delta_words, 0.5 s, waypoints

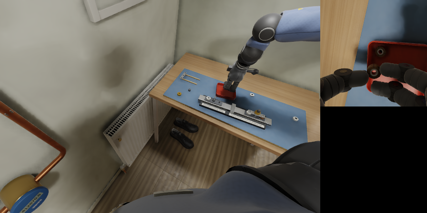R 400 543 604, 11 93 34, -30 36 -88, 9, tips 0 -19 159, 15 18 161, -15 7 159. Base. Camera 607, 1 78 62, 100 -1 0

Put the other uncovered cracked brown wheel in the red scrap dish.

R down 19 near 1 ccw 1 close 9t500504498i500494497m500500500 B500500500
